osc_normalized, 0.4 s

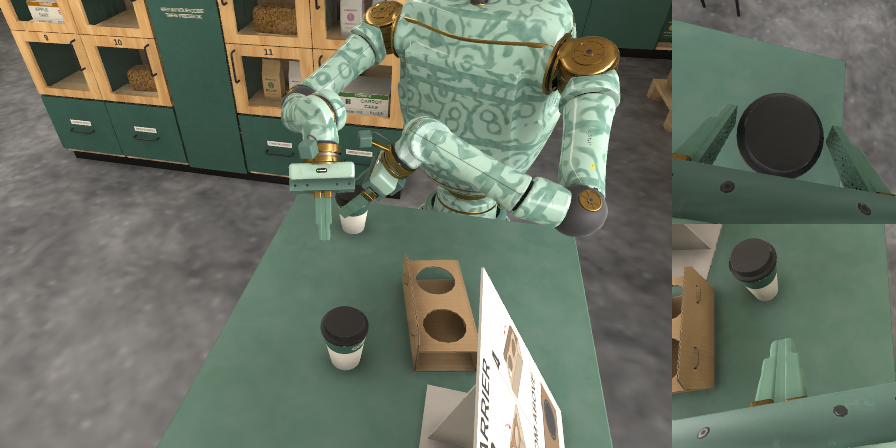R 663 31 132, 51 44 -74, 66 -75 1, 0. L 492 -45 78, 29 -62 -73, -91 -42 0, 88. Base. Camera 1121 464 666, -58 -51 -63, -64 77 -3

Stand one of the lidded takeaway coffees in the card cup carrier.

[0.000, 0.000, 0.000, 0.000, 0.000, 0.000, 1.00, 0.004, 0.000, 0.015, 0.000, 0.002, 0.004, -0.10, 0.000, 0.000, 0.000]
